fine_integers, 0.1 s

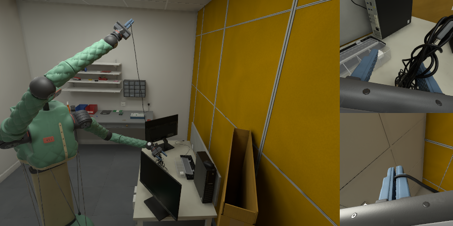R 455 496 1398, 13 73 67, 52 52 -67, 3. L 483 849 171, 96 3 -28, -5 -96 -26, 64. Camera 1577 -397 1236, -60 73 -33, 76 65 4
45459,49606,139755,-8387,-1113,-5783,272,48298,84860,17087,-23638,2880,-17600,6398

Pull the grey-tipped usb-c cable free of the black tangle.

45946,51099,139961,-8339,-1116,-5800,0,48573,85618,14338,-23634,2760,-17648,6596
